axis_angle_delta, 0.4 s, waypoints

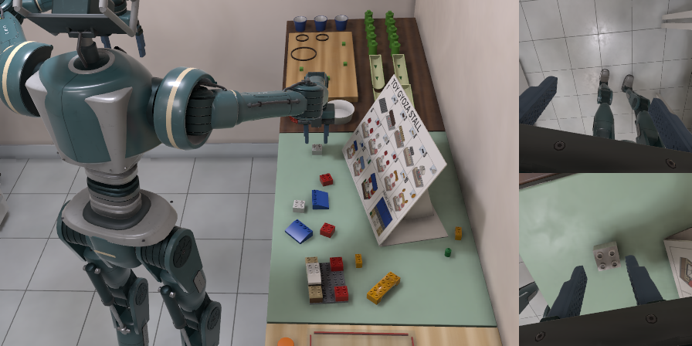R 554 -344 53, -1 0 -100, 31 -95 0, 47. L 428 213 353, 0 0 -100, 0 -100 0, 110. Base. Camera -917 -827 1257, 69 32 -65, 38 -92 -6

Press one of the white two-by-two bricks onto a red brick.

right position: 0.0 -0.1 -3.5; rotation: 0.55 -0.25 -0.80 0.3
left position: 0.1 0.0 0.0
